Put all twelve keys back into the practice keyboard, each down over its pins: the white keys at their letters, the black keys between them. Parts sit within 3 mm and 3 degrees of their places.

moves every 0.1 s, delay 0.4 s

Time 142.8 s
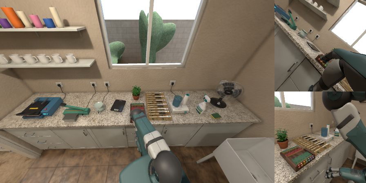C540 R499734335480588543470453583096t515488623i521606624m504606625e498638348 E480540

hold
B500500498
B500500492
B500500484
B500500475
B500500467
B500500459
R501500500 B500500453
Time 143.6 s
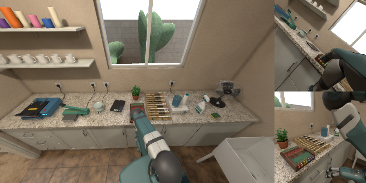C540 R499734335480588543470453583096t515488623i521606624m504606625e498638348 E480540

B500500446
B500500440
B500500433
B500500428
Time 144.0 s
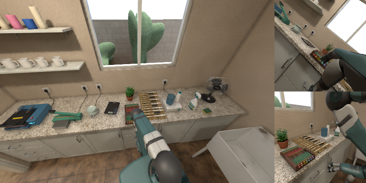C540 R499734335480588543470453583096t515488623i521606624m504606625e497638347 E480540

B500500424
B500500421
B500500417
B500500414
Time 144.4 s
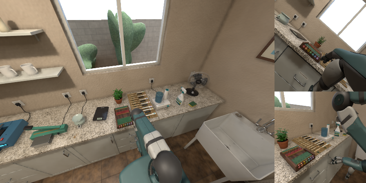C540 R499734335480588543471453583096t515488623i521606624m504606625e496638347 E480540

R501500501 B500500413
B500500412
R501500500500500500500 B500500412
B500500412
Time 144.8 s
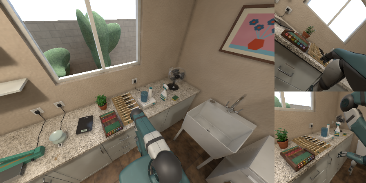C540 R499734335480588543471453583096t515488623i521606624m504606625e496638347 E480540

B500500414
B500500417
R500500500 B500500420
B500500424
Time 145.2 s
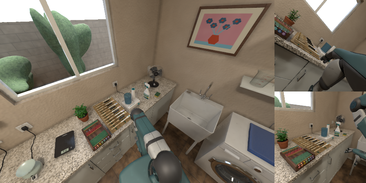C540 R500734335480588543471453583096t515488623i521606624m504606625e496638347 E480540

B500500428
B500500433
B500500439
B500500446
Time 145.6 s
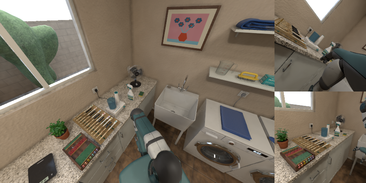C540 R500734335480588543471453583096t515488623i521606624m504606625e496638347 E480540

B500500453
B500500460
B500500468
R499500500 B500500476
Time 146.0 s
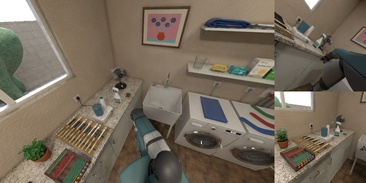C540 R499734335480588543471453583096t515488623i521606624m504606625e497638347 E480540

B500500484
B500500492
B503500498
B511500500
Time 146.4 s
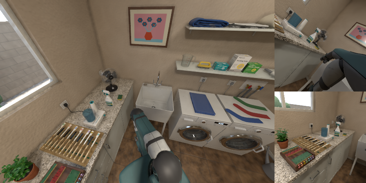C540 R499734335480588543471453583096t515488623i521606624m504606625e498638348 E480540

B522500500
B533500500
B543500500
B551500500
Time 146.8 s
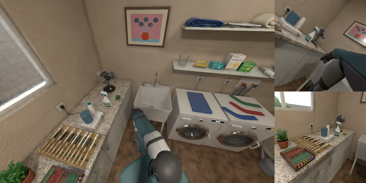C540 R499734336480588543471453583096t515488623i521606624m504606625e498638348 E480540

B558500500
B564500500
B568500500
B571500500
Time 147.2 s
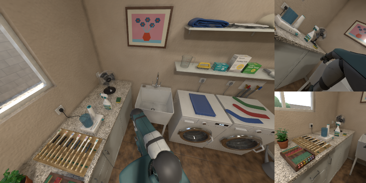C540 R499734335480588543471453583096t515488623i521606624m504606625e499638346 E480540

B571500500
B570500501
B567500501
R500499499 B564500500
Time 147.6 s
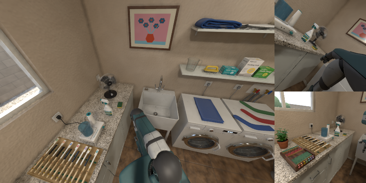C540 R499734335480588543471453583096t515488623i521606624m504606625e500638345 E480540

B558500500
B550500500
B541500500
B532500500
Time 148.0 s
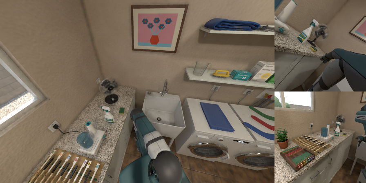C540 R499734335480588543470453583096t515488623i521606624m504606625e500638345 E480540

B522500500
B511500500
hold
hold
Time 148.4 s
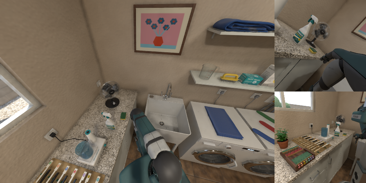C540 R499734335480588543470453583096t515488623i521606624m504606625e499638346 E480540

hold
hold
hold
B500500503
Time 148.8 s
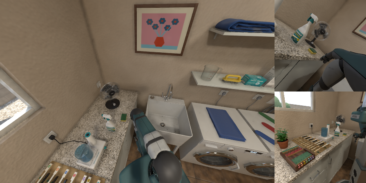C540 R499734335480588543470453583096t515488623i521606624m504606625e498638348 E480540

B501500510
B503500521
R499500500500500500500 B505500531
B506500541
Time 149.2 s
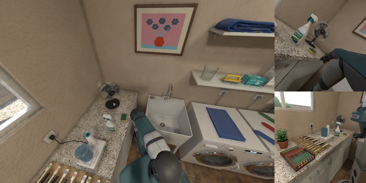C540 R499734335480588543470453583096t515488623i521606624m504606625e499638348 E480540

B507500549
B508500557
B509501564
B510501571
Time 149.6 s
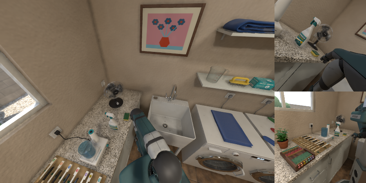C540 R499734335480588543470453583096t515488623i521606624m504606625e500638348 E480540

B511501576
B511501579
B512501583
B512501585
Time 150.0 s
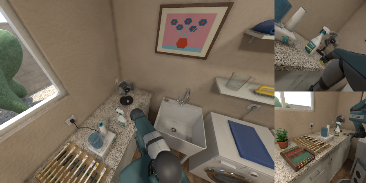C540 R499734335480588543470453583096t515488623i521606624m504606625e501638348 E480540

B512501585
B512501585
B512501583
B512501580
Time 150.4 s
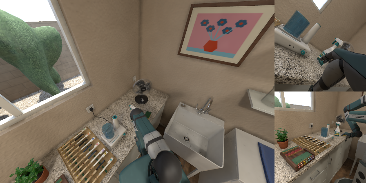C540 R499734335480588543470453583096t515488623i521606624m504606625e501638349 E480540

B511501576
B510501571
B509501565
B508501557
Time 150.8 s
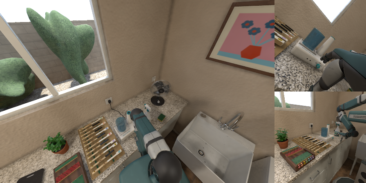C540 R499734335480588543470453583096t515488623i521606624m504606625e501638348 E480540

B507501549
B506501541
B504500532
B503500522
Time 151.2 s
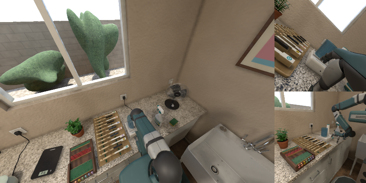C540 R499734335480588543470453583096t515488623i521606624m504606625e500638348 E480540

B501500512
R501500500
hold
hold
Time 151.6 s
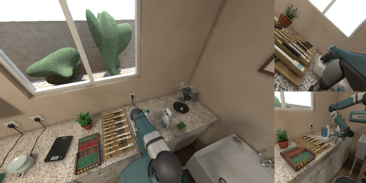C540 R499734335480588543470453583096t515488623i521606624m504606625e499638348 E480540

hold
E502501
E519510
E548526
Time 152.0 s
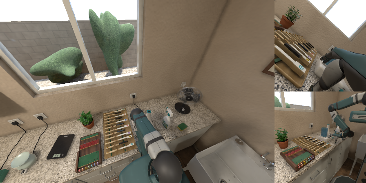C540 R499734335480588543471453583096t515488623i521606624m504606625e498638348 E480540

E580543
E600553
E600552
E577540
hold
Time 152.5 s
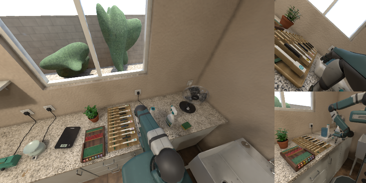C543 R510733335485588545479453586096t515488623i521606624m504606625e511637348 E486543

hold
hold
hold
hold
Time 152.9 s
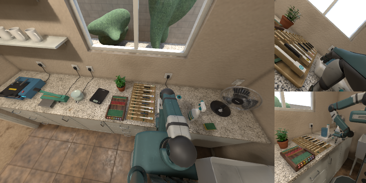C555 R549729326502588547513453587096t515488623i521606624m504606625e555633338 E508555

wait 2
Rm500499500
Ri498500500m500485500
Ri496500500m500453485
Ri495500500m501445465
Rm502458453
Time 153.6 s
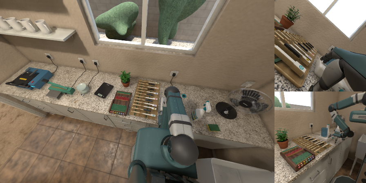C556 R553728324504588547516453587096t515488623i521606624m504606625e559632336 E510556

Ri498500500m502482464
hold
Rm501498494
Rm500499498
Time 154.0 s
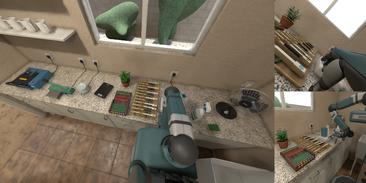C556 R553728324504588547516453587077t515488623i517605624m505554602e559632336 E510556

R500498501498499498500t500511501i499489501
R499495504495496496500
R496490509491492491500t500514501i500486501
R494484515486487486500t500512500i500487500
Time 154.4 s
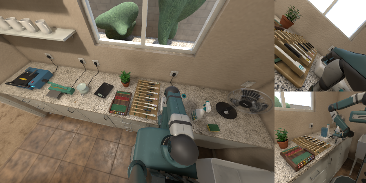C556 R553728324504588547516453587072t515488623i516605624m506544575e559632336 E510556

R493480518481482482500t500513500i500487500
R492478519479479481500t500513500i500488500
R491477519479477481500t500512500i500488500
R490477519480476482500t500510500i500488500
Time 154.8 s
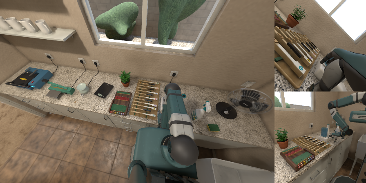C556 R552726326509591540505460591051t515501624i515591625m506543575e558625337 E510556

R490478519480474482500t500509500i500488500
R490478518480473483500t500509500i500495500
R489478518480473485500t500510500i500495500
R489478517481472486500t500502499i500495499
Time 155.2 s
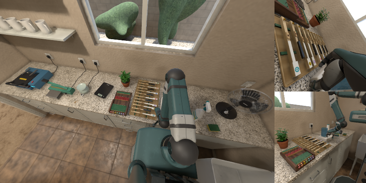C556 R550717334526595518469490595028t515516625i515575625m506543575e551593336 E510556

R489479516481471487500t501511497i502483496m500500498
R489479516481471488500t500504499i500496499m500500499
R488479516481471490500t501514497i502490497m500500498
R488479516480470491500t499497501i499504501m500500501
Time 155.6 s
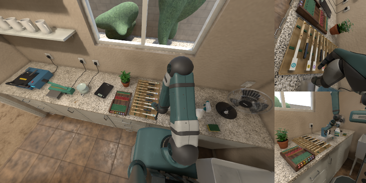C556 R547708341544590507438525574013t515527625i515567626m506543574e544566325 E510556

R489479516480470492500t501505499i501494499m500500499
R489479515481470494500t499494502i498508502m500500502
R489478515481470496500i499507502m500500501
R490478515480470497500
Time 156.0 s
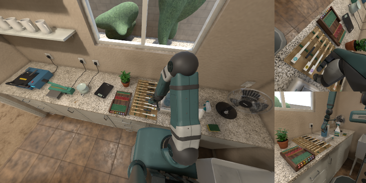C556 R543699348556583506421551533000t516536622i517556623m506543573e540555316 E510556

R490478515480470499500
R489479515480471500500
R489478515479472502500
R489478515479472503500
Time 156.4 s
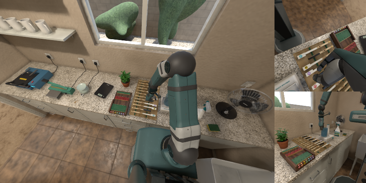C556 R538689354559580509422560482006t515532624i516562625m506543574e537554314 E510556

R488478515479473505500
R488478515479474507500
R488479515478475508500
R488480515479477509500
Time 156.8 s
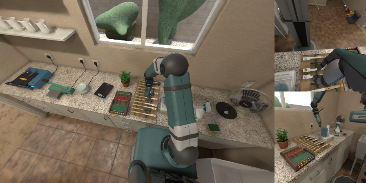C556 R533680361554583510439547437008t515530624i516563625m506543574e534558317 E510556

R489483513482482508500
R492488509487488506500
R495494504492493503500
R498498501
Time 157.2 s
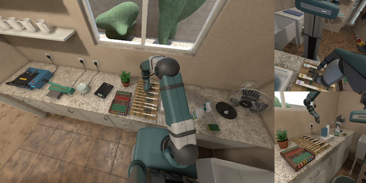C556 R528671367543590502465518408008t515530624i516563625m506543574e530566323 E510556

hold
R500500499500500500500
hold
R500500500
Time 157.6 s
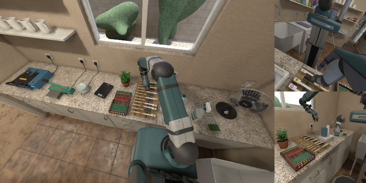C556 R525667370536593493480500402008t515530624i516563625m506543574e528575327 E510556

R500501500
R501505500e500505500
R501510500e500510500
R500515500e500515500
R500518500e500519500
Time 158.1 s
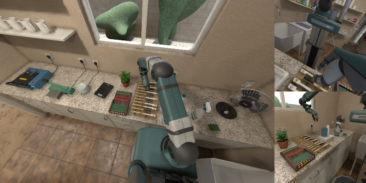C556 R525667370536593493480500402008t515530624i516563625m506543574e528575328 E510556

R500523500e500523500
R500527500e500526501
R500528500e500526501
R500526500e500525501
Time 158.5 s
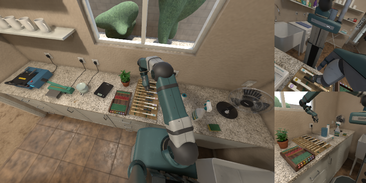C556 R525667370536593493480500402008t515530624i516563625m506543574e528575328 E510556

R500523500e500523500
R500522500e500522500
R500521500e500521500
R501520500e500520500
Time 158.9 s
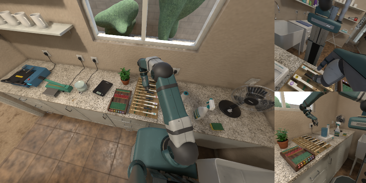C556 R525668370536593493480500402008t515530624i516563625m506543574e528576328 E510556

R501519499e500520500
R500521499e500521500
R500522500e500522500
R500521500e500522500
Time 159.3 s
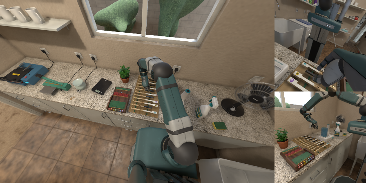C556 R525669370536593493480500402008t515530624i516563625m506543574e528576328 E510556

R500522500e500522500
R500522500e500522500
R500522500e500522500
R500521500e500522500
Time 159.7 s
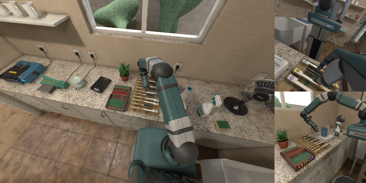C556 R525668370536593493480500402008t515530624i516563625m506543574e528576328 E510556

R500522500e500522500
R500522500e500522500
R501522500e500522500
R501521500e500521500
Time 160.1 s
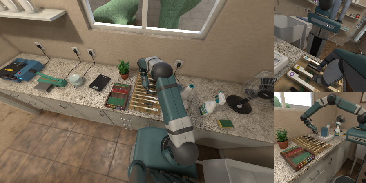C556 R525668370536593493480500402008t515530624i516563625m506543574e528576328 E510556

R500520500e500520500
R500518500e500519499
R500515500e500518498
R500510500e500513498
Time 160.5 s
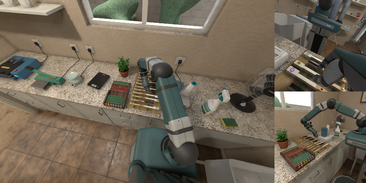C556 R525668370536593493480500402008t515530624i516563625m506543574e528576328 E510556

hold
R500501500
hold
hold
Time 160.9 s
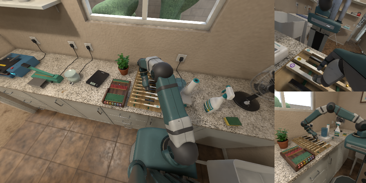C556 R525667370536593493480500402008t515530624i516563625m506543574e528576328 E510556

hold
R500505499
R500511499500501499500
R499518498
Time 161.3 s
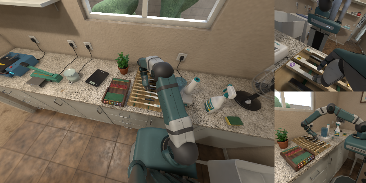C556 R525667370536593493480500402008t515530624i516563625m506543574e528575328 E510556

R498523498499501498500
R499523498
R499520500
R500513500
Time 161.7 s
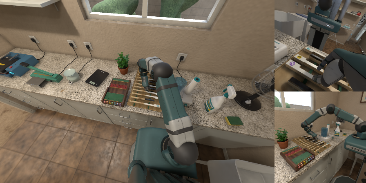C556 R525669370537593493479500402008t515530624i516563625m506543574e528576328 E510556

R500508499t500505500i500495500
R500503500
Rt500505500i500495500
Rt500504500i501494500
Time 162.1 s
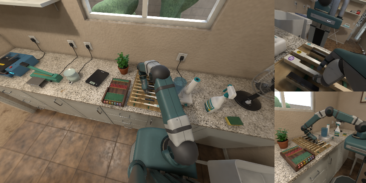C556 R524678369538592491479500402008t515530624i516563625m506543574e527582330 E510556

Rt500502499i500496499
Rt501506498i501493497m500500498
Rt501510496i502490495m500500497
Ri501491497m500500497
